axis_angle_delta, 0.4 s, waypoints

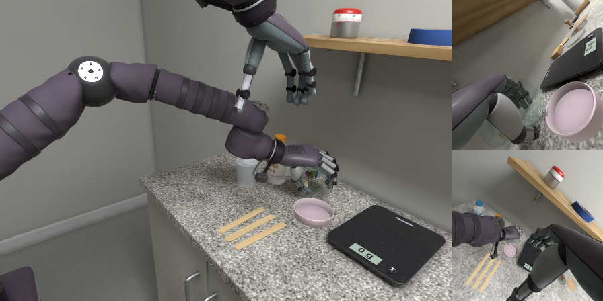R 599 -8 321, 0 0 -100, 100 0 0, 114, tips 15 -24 137, 21 109 141, 4 109 141, -13 110 136, -28 111 118. L 837 14 49, 53 -17 -83, -56 66 -50, 40, tips 16 -13 138, 21 -70 139, 4 -67 140, -12 -76 136, -28 -90 121. Camera 233 -373 456, 55 73 -41, 80 -60 2

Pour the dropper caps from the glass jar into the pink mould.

right position: 0.0 0.1 0.0; rotation: -0.07 -1.00 -0.02 0.1
left position: -0.3 0.0 0.6; rotation: 0.72 -0.69 0.01 12.9; gripper: 2.4; thumb: 0.2 -2.7 -0.3; index: -0.1 1.9 -0.4; middle: 0.0 1.0 -0.4; ring: 0.0 0.7 -0.2; little: 0.0 0.0 0.0
